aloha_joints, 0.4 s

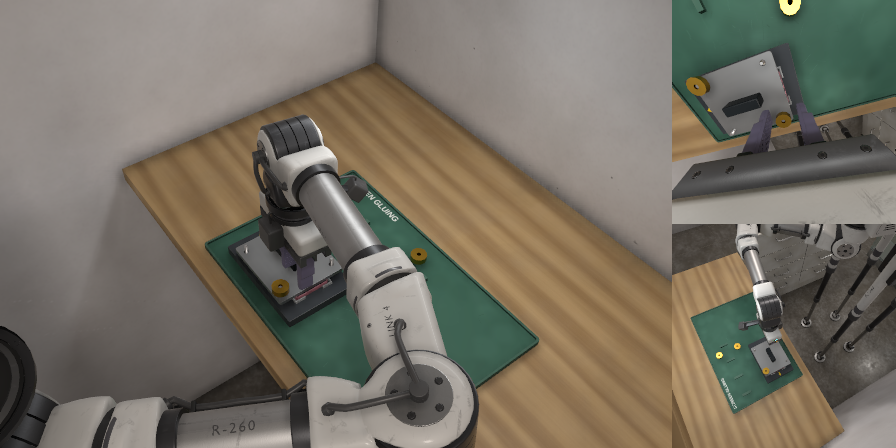R joints 28 96 -87 118 -83 89 84, 603 226 80, 0 0 -100, 12 -99 0, 35. Torso joints 632. Base. Camera 399 -345 819, 29 62 -73, 91 -41 1
[0.483, 1.681, -1.526, 2.064, -1.450, 1.557, 1.463, 0.32, 0.632, 0.000, 0.000, 0.000]

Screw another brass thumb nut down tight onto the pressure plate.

[0.483, 1.638, -1.514, 1.948, -1.487, 1.599, 0.607, 0.32, 0.633, 0.000, 0.000, 0.000]
